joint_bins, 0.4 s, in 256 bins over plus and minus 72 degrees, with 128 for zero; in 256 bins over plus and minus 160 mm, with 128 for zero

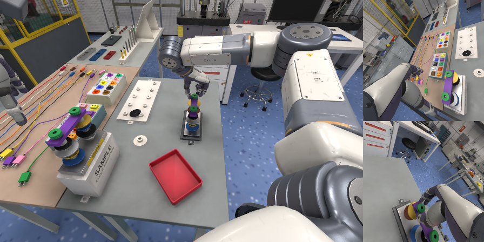R joints 108 55 -113 96 -107 106 -47, 540 -416 139, 1 1 -100, -11 -99 -1, 28, tips 15 25 124, 24 68 125, 6 69 125, -10 40 62, -21 39 56. L joints 105 29 -72 106 73 -101 73, 524 63 328, 0 0 -100, -100 0 0, 96, tips 15 12 123, 21 -106 124, 4 -106 125, -13 -107 122, -28 -104 102. Torso joints 603. Base. Head -36 45. Camera 116 -47 538, 58 -42 -70, -58 -81 0

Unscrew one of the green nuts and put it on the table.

128 111 114 86 176 137 186 77 128 128 128 128 129 129 128 128 128 128 128 129 128 128 130 128 128 128 128 128 128 128 255 128 128 128 128 128 128 128 128 128 128 128 128 128 128 128 129 128 128 128 128 128
